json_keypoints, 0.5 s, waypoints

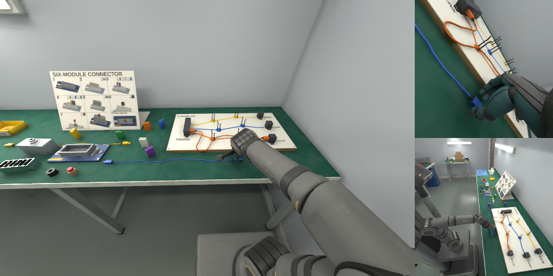R 407 19 23, 0 -18 -98, 100 -2 0, 27, tips 12 19 105, 17 61 106, 4 55 106. Base. Camera 23 156 475, 75 -2 -66, -3 -100 0
{"arm": {"points": [407.3, 40.9, 140.5, 383.8, 19.1, 22.5, 430.6, 18.3, 22.6], "thumb": [12.5, 18.5, 104.5], "index": [17.3, 60.8, 105.8], "middle": [3.8, 55.1, 105.7]}, "base": [0.0, 0.0, 0.000]}

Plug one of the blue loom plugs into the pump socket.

{"arm": {"points": [406.6, 35.3, 130.2, 392.0, 17.1, 11.6, 421.0, 16.6, 11.7], "thumb": [12.7, 24.4, 104.1], "index": [17.7, 47.6, 105.4], "middle": [3.8, 45.5, 104.8]}, "base": [0.1, -0.1, 0.000]}
